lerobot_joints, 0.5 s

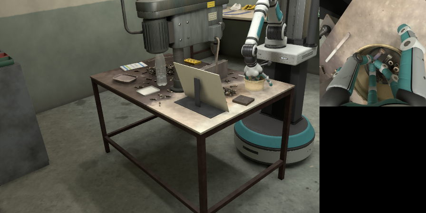R joints -16 33 105 2 67 19, 460 124 34, -42 -8 -91, 91 -10 -41, 6, tips 0 -11 146, 89 -29 145, 6 9 146, -7 9 146, -89 -29 145. Torso joints 514. Base. Camera 1956 1125 728, -54 -73 -42, -77 63 -9
{"j1.pos": -15.8, "j2.pos": 32.7, "j3.pos": 105.3, "j4.pos": 2.4, "j5.pos": 67.0, "j6.pos": 19.3, "grip.pos": 4, "thumb_x.pos": 0.0, "thumb_y.pos": -11.4, "thumb_z.pos": 145.9, "index_x.pos": 89.5, "index_y.pos": -28.8, "index_z.pos": 144.6, "middle_x.pos": 5.8, "middle_y.pos": 9.1, "middle_z.pos": 146.0, "ring_x.pos": -6.9, "ring_y.pos": 8.6, "ring_z.pos": 146.1, "little_x.pos": -88.9, "little_y.pos": -29.0, "little_z.pos": 144.9, "t1.pos": 514.1, "forward.pos": 0.0, "left.pos": 0.0, "turn_left.pos": 0.0}

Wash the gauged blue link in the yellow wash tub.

{"j1.pos": -17.0, "j2.pos": 18.3, "j3.pos": 115.0, "j4.pos": 0.1, "j5.pos": 53.9, "j6.pos": 22.2, "grip.pos": 0, "thumb_x.pos": -1.0, "thumb_y.pos": 1.8, "thumb_z.pos": 138.0, "index_x.pos": 89.0, "index_y.pos": -28.5, "index_z.pos": 144.9, "middle_x.pos": -0.9, "middle_y.pos": -0.4, "middle_z.pos": 139.6, "ring_x.pos": 0.2, "ring_y.pos": -1.2, "ring_z.pos": 139.2, "little_x.pos": -89.0, "little_y.pos": -29.0, "little_z.pos": 144.9, "t1.pos": 514.3, "forward.pos": 0.0, "left.pos": 0.0, "turn_left.pos": 0.0}
